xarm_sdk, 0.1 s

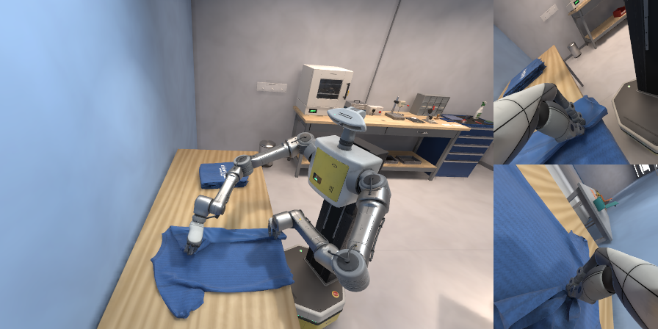R 827 -56 54, 31 -12 -94, 37 93 0, 0, tips 18 46 135, 26 51 135, 7 57 137, -11 52 131. L 390 7 40, 1 2 -100, 37 93 2, 0, tips 17 -42 135, 26 -53 135, 9 -53 137, -11 -51 132. Base. Camera 957 674 963, -41 -76 -50, -90 43 7
right.set_servo_cartesian([826.8, -55.7, 53.6, -179.9, 19.2, 158.2])
right.set_gripper_position(0)
right.move_thumb(17.7, 45.8, 134.9)
right.move_index(26.0, 50.8, 134.6)
right.move_middle(6.7, 56.7, 136.9)
right.move_ring(-11.2, 51.7, 131.2)
left.set_servo_cartesian([390.1, 6.7, 40.0, 178.6, -0.2, 158.0])
left.set_gripper_position(0)
left.move_thumb(17.0, -41.9, 135.2)
left.move_index(26.2, -53.0, 135.4)
left.move_middle(8.9, -53.4, 136.5)
left.move_ring(-11.3, -51.3, 131.7)
base.move(0.0, 0.0, 0.0)

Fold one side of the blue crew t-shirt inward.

right.set_servo_cartesian([830.8, -49.4, 39.3, -180.1, 19.8, 158.1])
right.move_thumb(22.2, 80.2, 117.9)
right.move_index(19.4, 34.0, 126.6)
right.move_middle(5.6, 43.5, 130.2)
right.move_ring(-11.3, 51.6, 131.2)
left.set_servo_cartesian([392.0, 11.0, 31.3, 179.8, 0.0, 158.0])
left.set_gripper_position(2)
left.move_thumb(21.8, -78.0, 117.6)
left.move_index(19.7, -34.8, 126.8)
left.move_middle(5.8, -41.0, 129.9)
left.move_ring(-11.3, -51.1, 131.7)
base.move(0.1, -0.1, 0.0)
